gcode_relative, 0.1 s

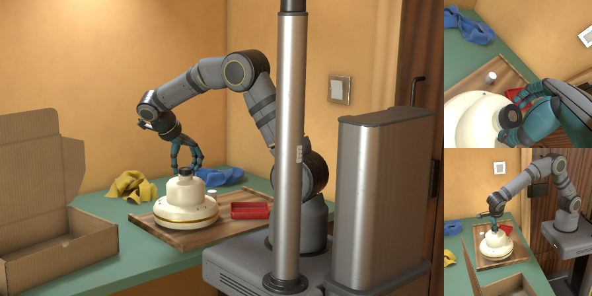R 484 7 163, 1 0 -100, -9 -100 0, 46, tips 12 10 105, 20 68 105, 5 68 105. Base. Camera -790 904 617, 75 -61 -25, -63 -78 0

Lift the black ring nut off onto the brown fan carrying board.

G91 G1 X0.3 Y0.1 Z-0.4 A0.0 B0.0 C-10.2 S46.6
